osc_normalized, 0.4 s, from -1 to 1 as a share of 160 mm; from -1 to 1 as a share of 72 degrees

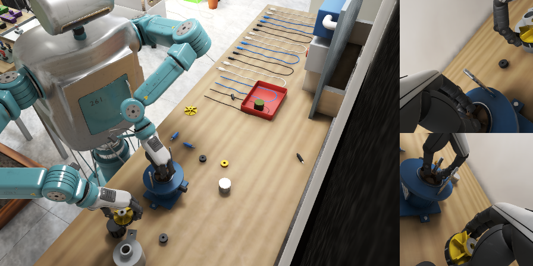R 531 -216 113, 0 0 -100, 65 76 0, 50, tips 15 14 124, 21 79 126, 4 80 126. L 493 -45 107, 0 0 -100, -100 -5 0, 11, tips 15 -33 124, 21 -58 126, 4 -60 126. Camera 1016 -354 920, -50 46 -73, 70 71 -3

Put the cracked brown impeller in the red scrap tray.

[0.000, 0.000, 0.000, 0.000, 0.000, 0.000, 0.27, 0.000, 0.000, 0.000, 0.000, 0.000, 0.000, 0.000, 0.000, 0.000, -0.002, -0.002, 0.218, 0.000, 0.000, 0.000, 1.00, 0.000, 0.000, 0.000, 0.000, 0.000, 0.000, 0.000, 0.000, 0.000]
